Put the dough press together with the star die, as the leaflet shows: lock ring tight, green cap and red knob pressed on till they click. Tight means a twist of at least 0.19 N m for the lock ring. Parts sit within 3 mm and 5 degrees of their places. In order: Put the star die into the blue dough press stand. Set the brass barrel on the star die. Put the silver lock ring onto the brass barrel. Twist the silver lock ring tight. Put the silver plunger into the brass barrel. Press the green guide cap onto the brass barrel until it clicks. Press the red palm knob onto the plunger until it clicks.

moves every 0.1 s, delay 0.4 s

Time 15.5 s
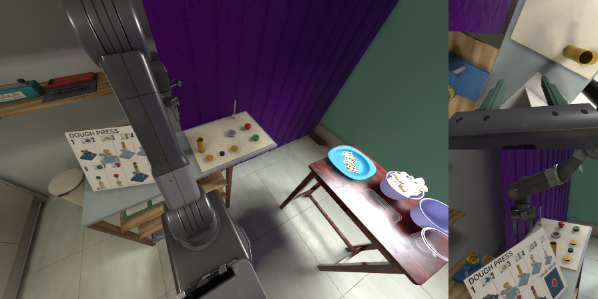C551 R439630406499600500588501453062e457518331

R533521476500481499500
R527523473500481499500
R520522473500483499500
R513519476500487500500
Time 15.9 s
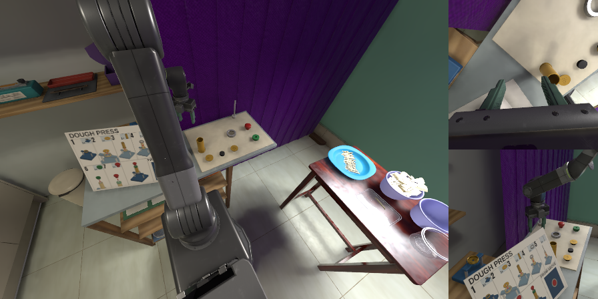C551 R458634401499600500598501479062e464516329

R507511485500493500500
hold
hold
hold
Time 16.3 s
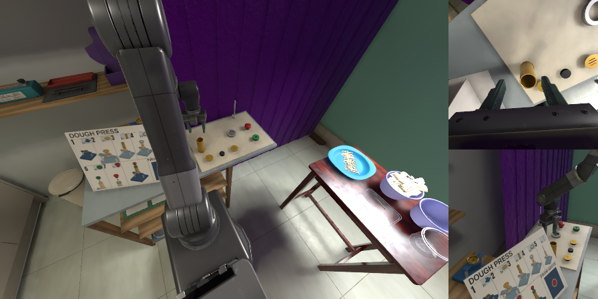C551 R468644390500600500600500505062e467515329

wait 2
R499500499
hold
R499500498
hold
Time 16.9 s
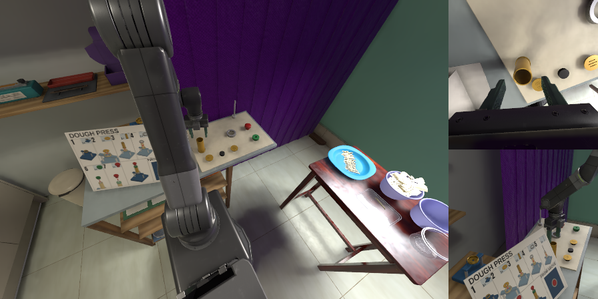C551 R469646388500600500600500509062e467515329

R500499499
R500501499
R500513499
R500526499
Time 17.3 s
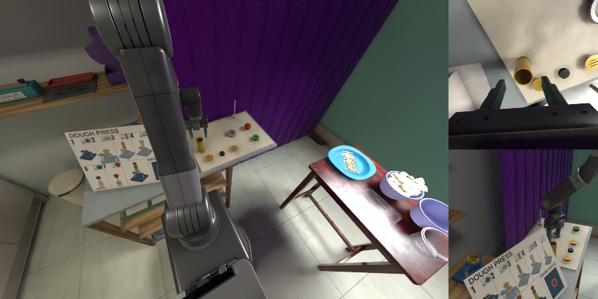C551 R469646388500600500600500509062e467515329

R500530499
R500527498
R500516498
hold
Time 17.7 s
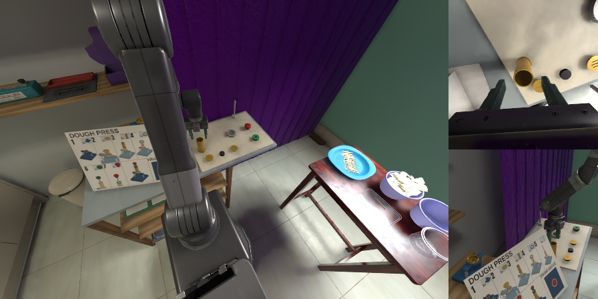C551 R469651388500600500600500509062e465518334

hold
R500499499501499500460
R500499499500499500460
R500499499500500500460
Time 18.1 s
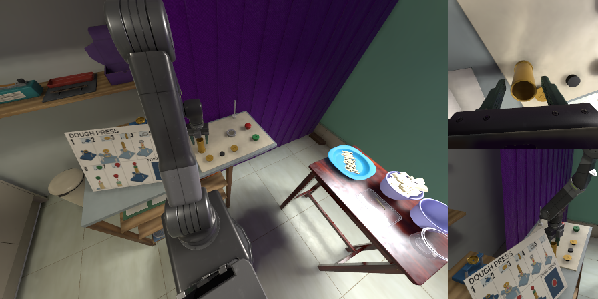C551 R469659387500600500600500509062e464521339

hold
R500500499
R500500499500500500460
R500500499500500500490
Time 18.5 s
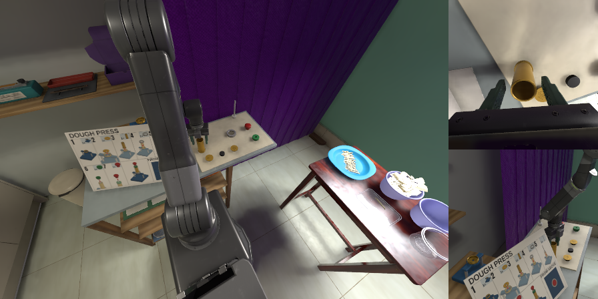C551 R469659387500600500600500509062e464521339

R500500499500500500490
R500500499500500500490
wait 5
R499482499
R498464500
R497451502
R494447505500499500500
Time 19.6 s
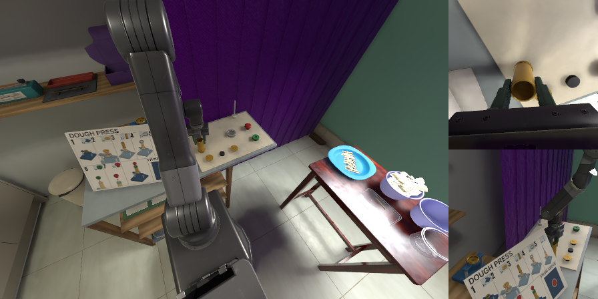C551 R469659388500600500600500509039e464521339

R489447510
R483450514500499500500
R476457519501498500500
R469464522
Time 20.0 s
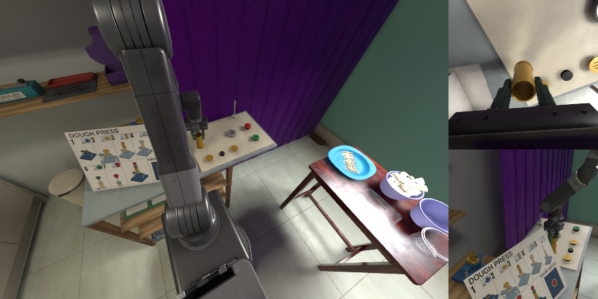C551 R468644388500600500600500510039e467514326

R462474524500499500500
R456482524
R452490521500499500500
R450495516
